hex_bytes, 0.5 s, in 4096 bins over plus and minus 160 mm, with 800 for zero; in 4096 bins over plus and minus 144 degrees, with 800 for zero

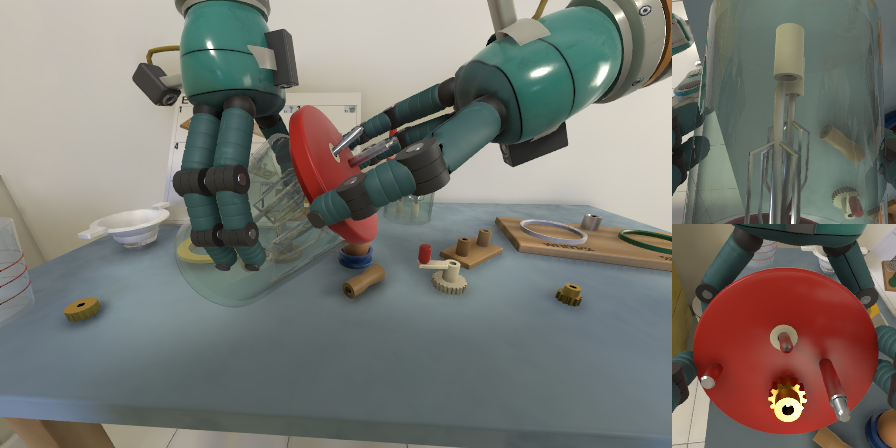R 9 32 187, -86 47 20, 15 -14 98, 105, tips 0 -61 146, 12 61 147, -12 61 147. L -58 78 202, 11 99 -2, 20 0 98, 98, tips 0 61 145, 12 -55 147, -12 -55 147. Base. Head -6 22. Camera 198, 0 38 93, 100 0 0

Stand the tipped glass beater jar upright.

83B81481B7FB7DC7FF48380080080080080080080080080082D8057F38007E0801570800800800800800800800800800800800800800800
